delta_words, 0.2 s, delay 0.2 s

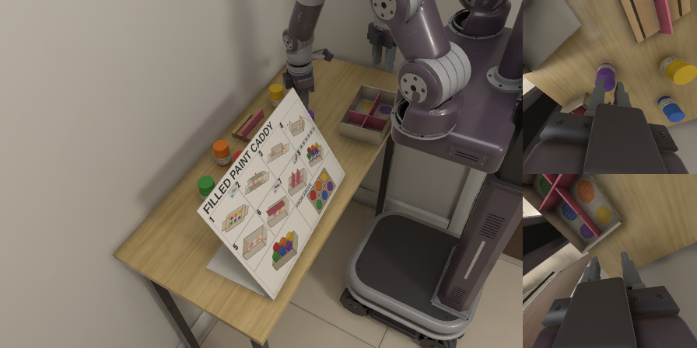R 287 848 1151, 3 99 -11, -55 11 83, 40. L 29 859 1006, 1 100 1, -27 -1 96, 21. Base. Camera 969, -8 75 65, 99 10 0

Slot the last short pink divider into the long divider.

R right 5 up 10 away 27 tipaway 4 cw 15 tipright 3 open 10 L left 70 down 6 near 5 ccw 18 B500500500
